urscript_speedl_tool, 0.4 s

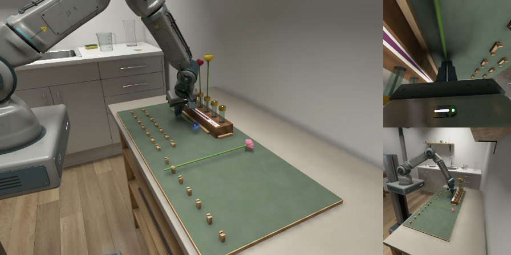R -66 412 986, -22 86 46, -90 1 -45, 3. Base. Camera 1273, -1 44 90, 100 2 0

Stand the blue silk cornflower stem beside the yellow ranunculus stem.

speedl(in_tool([-0.042, 0.001, -0.184, 0.20, 0.63, -0.93]), a=5)
rq_move(255)
set_base([0.000, 0.000, 0.000])
